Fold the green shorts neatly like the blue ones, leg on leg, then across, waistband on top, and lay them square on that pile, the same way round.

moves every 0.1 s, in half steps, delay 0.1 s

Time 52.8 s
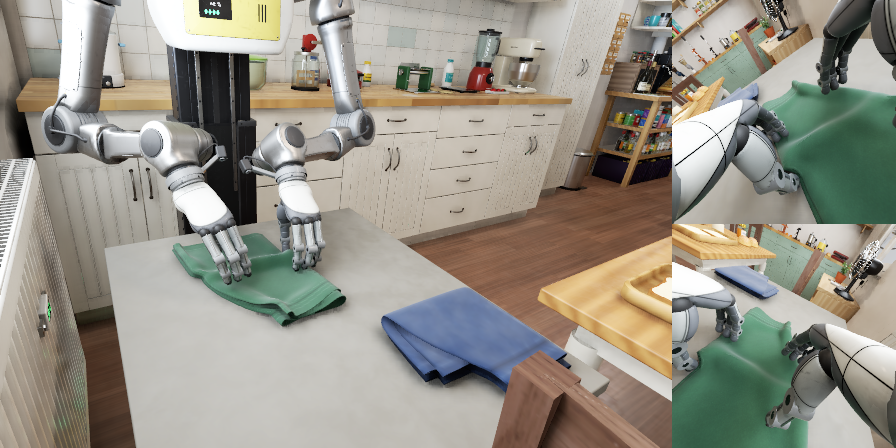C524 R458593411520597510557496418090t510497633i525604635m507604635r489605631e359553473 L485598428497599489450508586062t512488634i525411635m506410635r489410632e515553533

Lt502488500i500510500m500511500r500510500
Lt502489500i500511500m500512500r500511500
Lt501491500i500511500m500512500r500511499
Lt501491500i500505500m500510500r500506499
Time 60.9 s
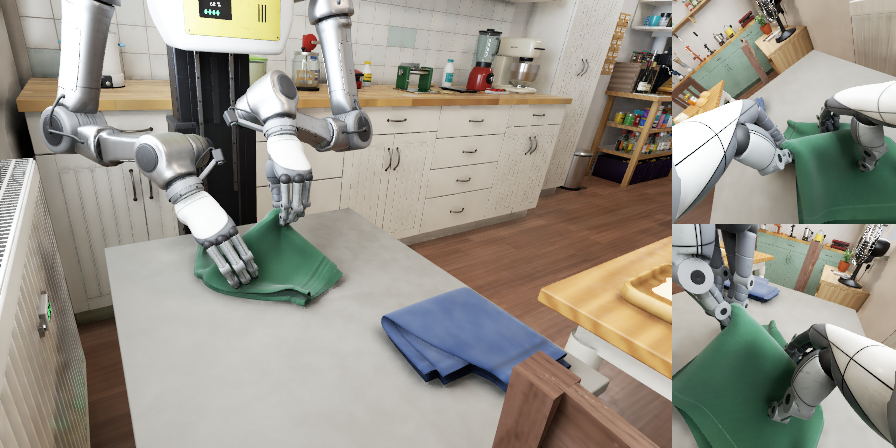C524 R462595412531593520555500416067t512510634i525593635m506594635r489594631e359553472 L479575423496600497450500586000t518453632i518437636m506443634r489447632e512552519

Rt502510500i500490500m500489500r500489500 Lt503474487
Rt501509500i500489500m500489500r500489500 Lt503474487
Rt501509500i500489500m500489500r500489500 Lt503474487
Rt501509500i500490500m500489500r500489500 Lt503474487
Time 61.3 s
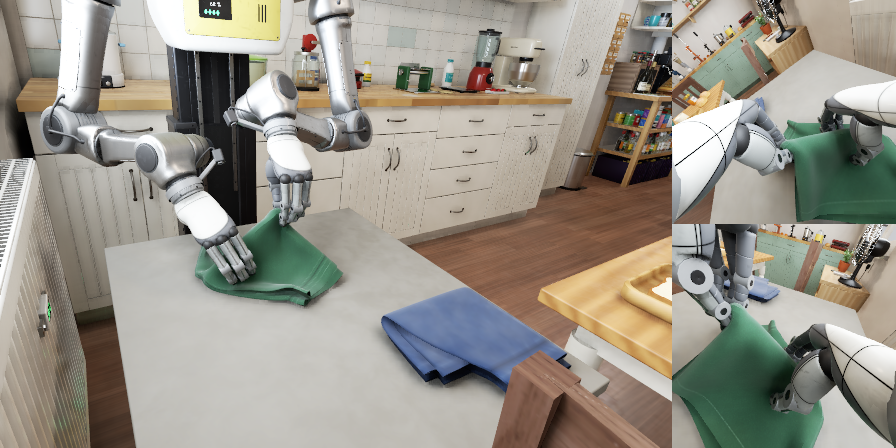C524 R462595412531593521555500416041t514522634i525579635m506580635r489580631e359553472 L479575423496600497450500586000t518453632i518437636m506443634r489447632e512552519

Rt501504500i500495500m500495500r500495500 Lt503474487
Rt500502500i500497500m500496500r500496500 Lt503474487
Rt500499500m500499500 Lt503474487
Rt501511498i499493499m500496499r500494500 Lt503474487
Rt502522494i498488497m500493498r500494500 Lt503474487
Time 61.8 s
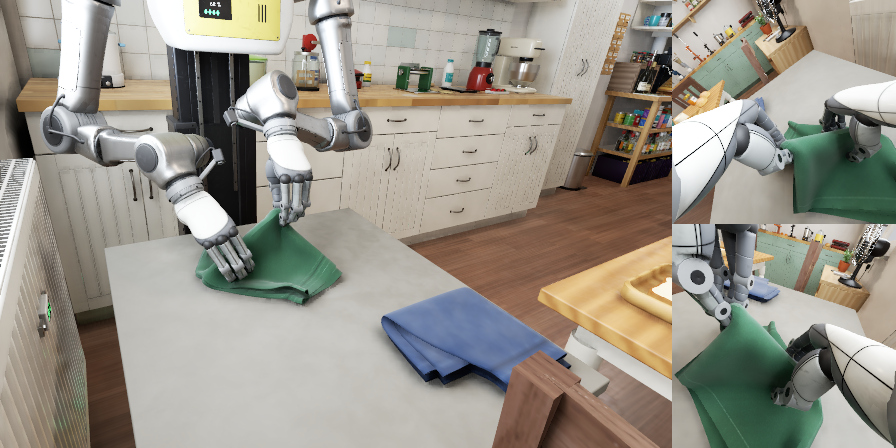C524 R462595412531593520555500416031t515526634i525573635m506573635r489573631e359553472 L479575423496600497450500586000t518453632i518437636m506443634r489447632e512552519

Rt502521494i499488497m500493498r500495500 Lt503474487
Rt500509497i500494498r500495500 Lt503474487
Rt499499501i500499500m500498500r500496500 Lt503474487
Rt498496502i500500501m500499501 Lt503474487
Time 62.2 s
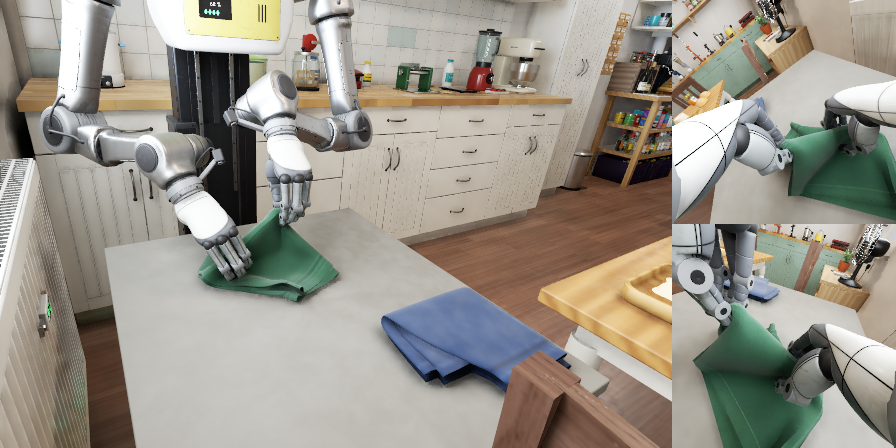C524 R462595412531593520555500416007t517542631i524564633m506567634r489566632e359553472 L479575423496600497450500586000t518453632i518437636m506443634r489447632e512552519

Rt498495502i500501501m500500501r500498500 Lt503474487
Rm500500501r500497500 Lt503474487
Rt499497501m500499500r500497500 Lt503474487
Rt499498501 Lt503474487
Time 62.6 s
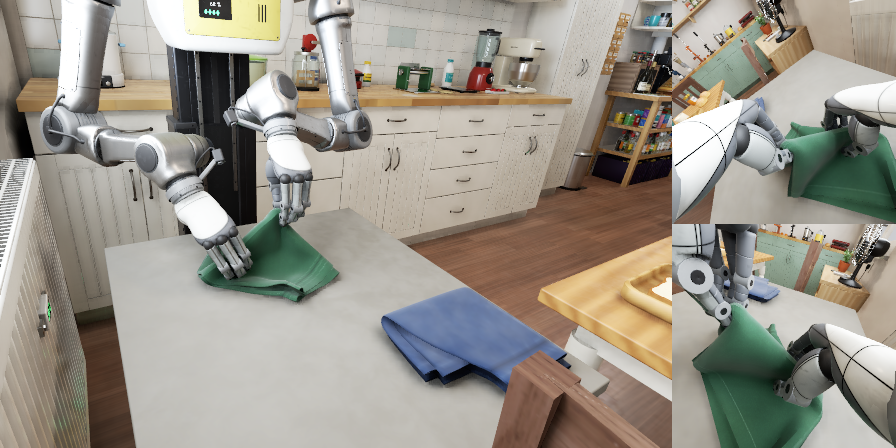C524 R462595412531593520555500416013t516536633i524565634m506567635r489563632e359553472 L479575423496600497450500586000t518453632i518437636m506443634r489447632e512552519

Rt499498501i500500501 Lt503474487
Lt503474487
Rr500498500 Lt503474487
Lt503474487
Lt503474487
Lt503474487
Lt503474487
Lt503474487
Lt503474487
Lt503474487
Lt503474487
Lt503474487
Lt503474487
Lt503474487
Lt503474487
Lt503474487
Lt503474487
Lt503474487
Lt503474487
Rt500502499i500498499m500499500 Lt503474487
Rt501512497i499493498m500496499 Lt503474487
Rt502523492i499488495m500493498 Lt503474487
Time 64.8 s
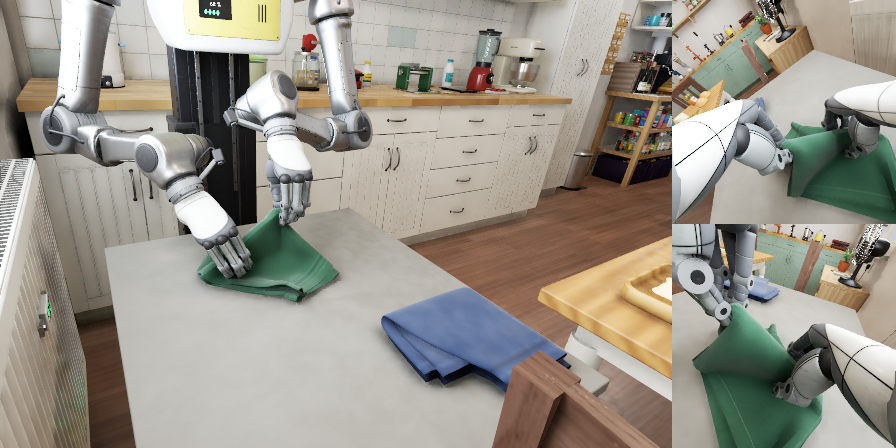C524 R462595412531593520555500416013t516535634i524564635m506565635r489561632e359553472 L479575423496600497450500586000t518453632i518437636m506443634r489447632e512552519

Rt503528488i498485494m500492497 Lt503474487
Rt503526488i498486494m499492497r500498499 Lt503474487
Rt502525489m499492497 Lt503474487
Rt502525489i498485494 Lt503474487
Rt503526489m500491497r500497500 Lt503474487
